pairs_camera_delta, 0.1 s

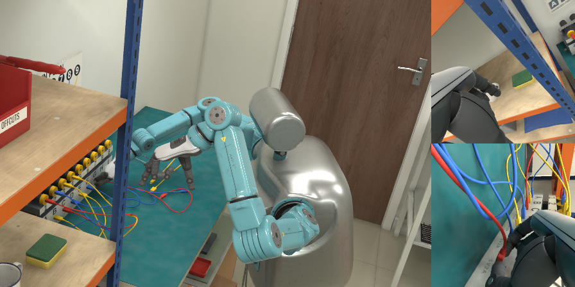R -422 137 2063, -77 48 43, -23 42 -88, 4, tips 19 33 106, 19 59 108, 6 45 63. L -115 95 1374, -15 88 46, 99 9 14, 72, tips 15 12 123, 16 -105 124, 6 -44 74. Base. Camera 1938, 14 -88 -46

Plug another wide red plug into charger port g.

R: position x=-5 y=-1 z=+4 rotation rx=+0.2 ry=-0.1 rz=+0.4 grip=-4 thumb thumb_x=+0 thumb_y=+21 thumb_z=-11 index index_x=+4 index_y=-19 index_z=-13 middle middle_x=+0 middle_y=+0 middle_z=+0 | L: position x=-2 y=+0 z=+1 rotation rx=+0.0 ry=+0.0 rz=-0.1 grip=+1 thumb thumb_x=+0 thumb_y=+0 thumb_z=+0 index index_x=+0 index_y=+0 index_z=+0 middle middle_x=+0 middle_y=+0 middle_z=+0 | base forward=+0 left=+0 turn_left=+0.0
